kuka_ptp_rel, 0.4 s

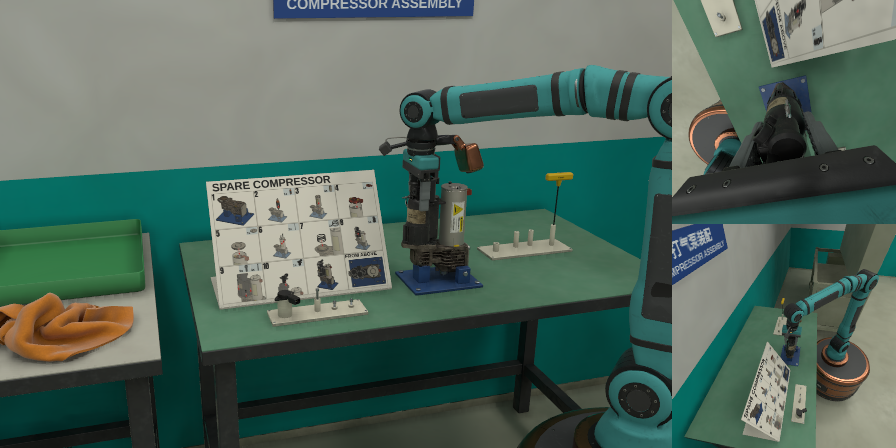R joints -30 -4 105 0 79 130, 541 279 953, 0 0 -100, 98 -17 0, 54. Camera -814 1163 1444, 85 -42 -32, -44 -90 0

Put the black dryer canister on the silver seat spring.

PTP_REL {A1 -0.01, A2 -0.26, A3 -0.77, A4 0.17, A5 0.90, A6 -0.05}
GRIP(70.7)
